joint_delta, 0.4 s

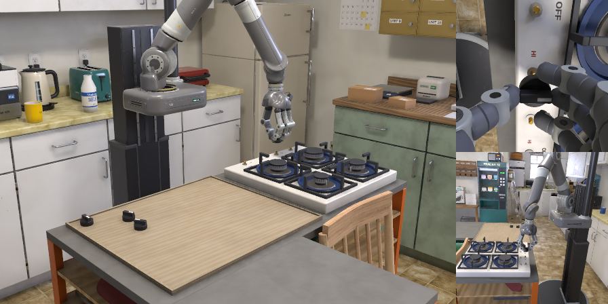R joints -38 29 8 122 -22 32 51, 390 314 123, 6 -1 -100, 100 -3 6, 30, tips 0 -24 176, 30 14 176, 0 30 179, -30 14 176. Torso joints 869. Base. Camera 1625 -1164 645, -68 67 -30, 70 71 0

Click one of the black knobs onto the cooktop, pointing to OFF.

R505503503504504485498485t500513496i500500500m500481494r500500500
